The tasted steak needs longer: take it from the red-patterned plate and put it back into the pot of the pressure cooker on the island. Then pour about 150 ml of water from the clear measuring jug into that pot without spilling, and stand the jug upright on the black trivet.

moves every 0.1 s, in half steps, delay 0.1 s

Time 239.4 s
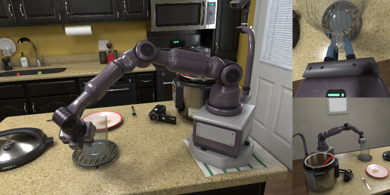C520 R446595411501577564600500499022e498525423

R500498500500500500500
hold
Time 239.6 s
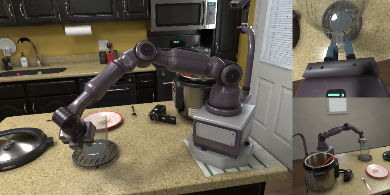C520 R446595411501577564600500499022e498525423

hold
R500500500500500500540
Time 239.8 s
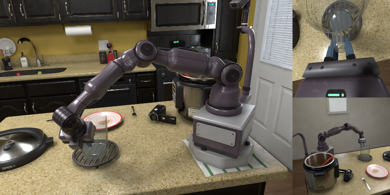C520 R446595411501578563600500499022e498524423

R500500500500500500540
R500500500500500500540
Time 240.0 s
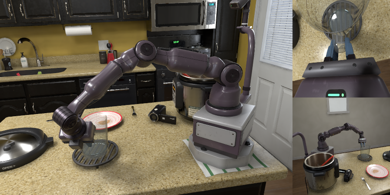C520 R446595412501578563600500499032e498524423

R500502500502500499527
hold
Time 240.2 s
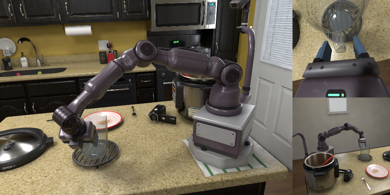C520 R446595412501577563600500499070e498525423

hold
R501492496
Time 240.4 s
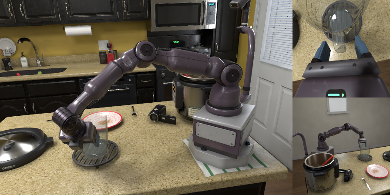C520 R446595411501577564600500499070e498525423

R500482487
R499466475
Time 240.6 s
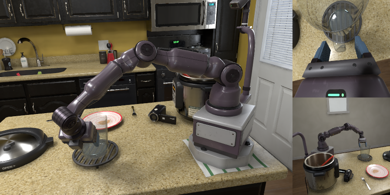C520 R446594410501577564600500499070e499524422

R500450465
R501442456
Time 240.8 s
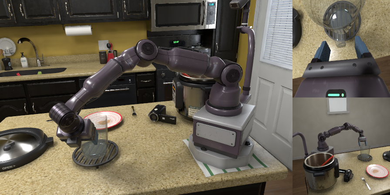C520 R446589407501577564600500499070e499523420

R499440456
R499448463
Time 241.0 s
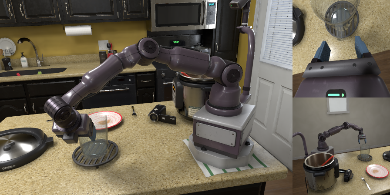C520 R446584403501577563600500499070e500522419

R500462473
R501478483
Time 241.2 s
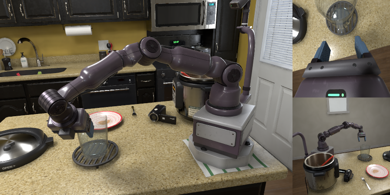C520 R446578399501577563600500499070e501521415

R500490492
hold
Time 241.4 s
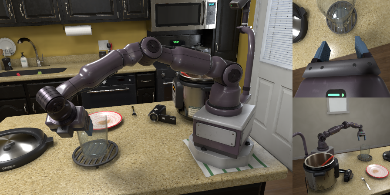C520 R446577398501577563600500499070e502521414

hold
hold
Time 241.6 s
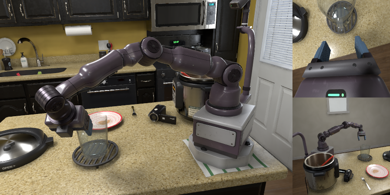C520 R446576398501577564600500499070e502521414

hold
hold
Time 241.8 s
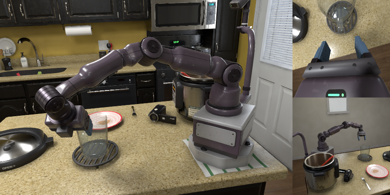C520 R446576398501577564600500499070e502521414

hold
hold
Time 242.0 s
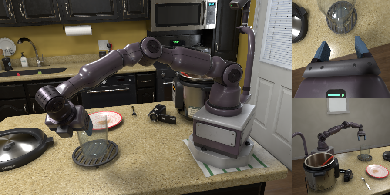C520 R446577398501577564600500499070e502521414

hold
hold
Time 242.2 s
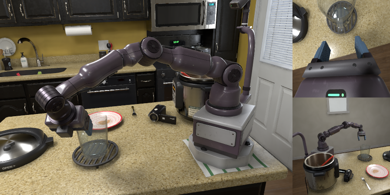C520 R446577398501577564600500499070e502521414

hold
hold
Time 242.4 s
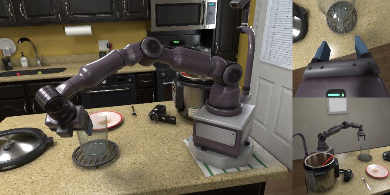C520 R446577398501577564600500499070e502521414

hold
hold
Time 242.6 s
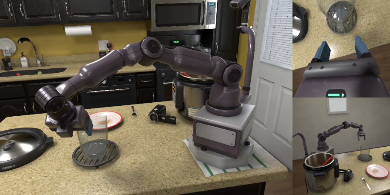C520 R446577398501577564600500499070e502521414

hold
hold
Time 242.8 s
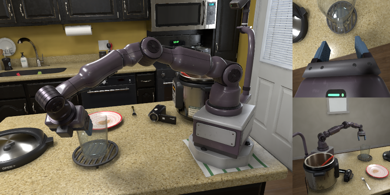C520 R446577398501577564600500499070e502521414

hold
hold
